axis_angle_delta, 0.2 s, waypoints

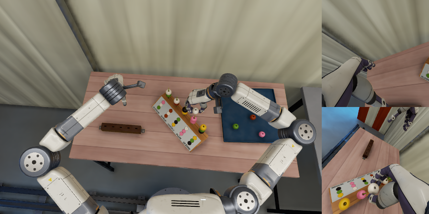R 472 -214 232, -15 -2 -99, 47 88 -9, 24, tips 15 26 125, 24 65 126, 6 66 125, -11 43 56, -22 42 51. L 615 91 306, 0 0 -100, -100 0 0, 96, tips 15 12 123, 21 -106 124, 4 -106 125, -13 -107 122, -28 -104 102. Base. Camera 128 25 1151, 40 -9 -91, -25 -97 -2

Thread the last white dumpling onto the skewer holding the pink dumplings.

right position: -0.2 -0.3 -0.9; gripper: 0.9; thumb: 0.1 1.0 -0.2; index: -0.1 -0.5 -0.1; middle: 0.0 -0.4 -0.2; ring: 0.0 0.0 0.0; little: 0.1 -0.1 0.0
left position: 0.0 0.0 0.0
base: 0.0 0.0 0.0
